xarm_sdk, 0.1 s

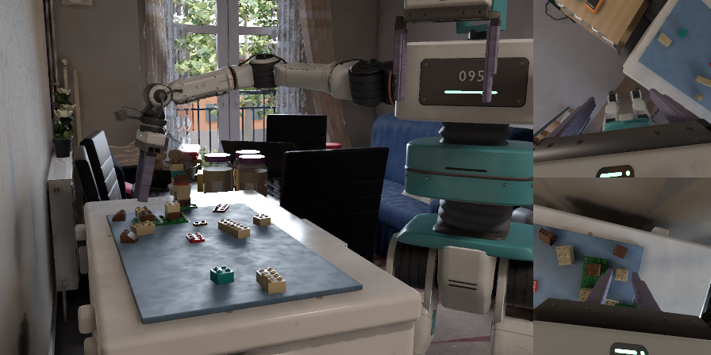R 265 -769 69, 16 -12 -98, -62 -79 -1, 46. L 373 -15 339, 0 0 -100, 0 -100 0, 128. Base. Camera 1314 152 371, -87 -46 -19, -47 88 0
right.set_servo_cartesian([264.9, -768.8, 68.5, -179.6, -11.7, -38.2])
right.set_gripper_position(304)
left.set_servo_cartesian([372.9, -15.4, 339.4, 180.0, 0.0, 0.0])
left.set_gripper_position(850)
base.move(0.0, 0.0, 0.0)

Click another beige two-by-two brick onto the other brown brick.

right.set_servo_cartesian([265.0, -769.5, 60.2, -179.7, -11.9, -38.2])
left.set_servo_cartesian([372.8, -15.2, 339.3, 180.0, 0.0, 0.0])
base.move(-0.1, 0.1, 0.0)
